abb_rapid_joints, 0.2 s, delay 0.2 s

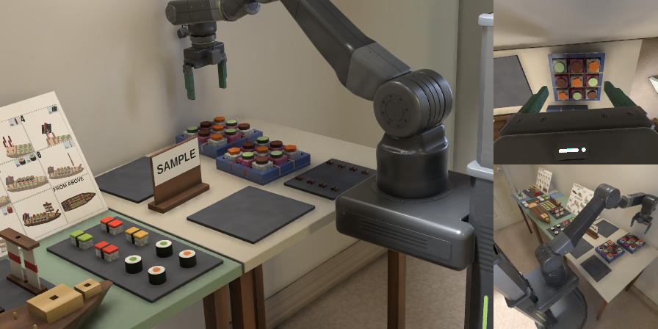R joints 5 66 34 0 80 -5, 774 -123 152, 0 0 -100, 0 -100 0, 110. Torso joints 491. Base. Camera -763 1358 800, 64 -67 -38, -74 -67 -6
MoveAbsJ [4.7,66.3,33.8,0.2,79.8,-4.5], vmax, fine, tool0;
g_MoveTo 109.7;
Set_torso [491.0];
Set_base [0.0,0.0,0.0];

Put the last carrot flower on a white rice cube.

Stop;
